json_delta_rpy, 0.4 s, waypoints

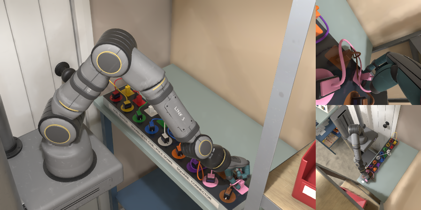R 402 -335 914, 6 -31 -95, 97 -20 13, 2, tips 8 30 103, 17 51 106, 5 37 55. Base. Camera -250 -778 1838, 48 59 -65, 78 -62 1

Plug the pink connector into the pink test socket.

{"arm": {"position": {"x": 0.3, "y": 0.6, "z": 1.2}, "rotation": {"roll": 0.0, "pitch": 0.0, "yaw": 0.1}, "grip": 0.32, "thumb": {"thumb_x": 6.6, "thumb_y": -18.7, "thumb_z": 0.8}, "index": {"index_x": -4.7, "index_y": 12.8, "index_z": -0.6}, "middle": {"middle_x": 0.0, "middle_y": -0.3, "middle_z": 8.5}}, "base": {"forward": 0.0, "left": -0.2, "turn_left": 0.0}}
